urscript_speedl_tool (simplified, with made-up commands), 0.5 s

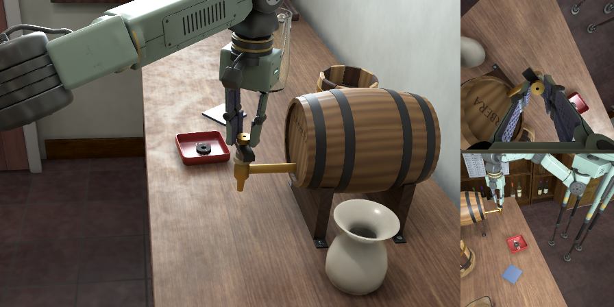R 51 461 818, 0 100 0, -91 0 41, 23. Camera 637, 3 52 85, 100 -6 0

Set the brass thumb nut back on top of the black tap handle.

speedl(in_tool([0.001, 0.000, -0.001, 0.00, 0.00, 0.05]), a=5)
rq_move(212)
